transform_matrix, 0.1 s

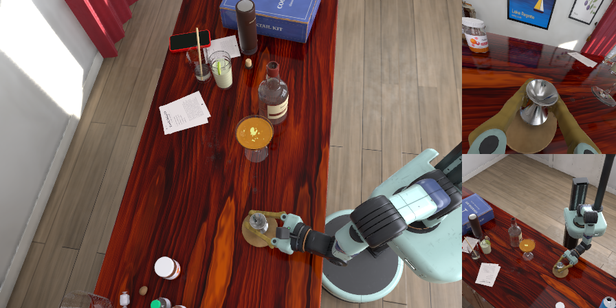R 385 -218 42, 48 -83 -27, -86 -50 0, 14. Camera 476 -14 923, -16 -40 -90, -81 58 -11
matrix: 0.141 -0.865 0.483 0.385 -0.235 -0.503 -0.832 -0.218 0.962 0.004 -0.274 0.042; gripper: 0.014

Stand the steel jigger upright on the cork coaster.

matrix: 0.142 -0.863 0.486 0.387 -0.240 -0.506 -0.828 -0.213 0.960 0.001 -0.279 0.034; gripper: 0.012
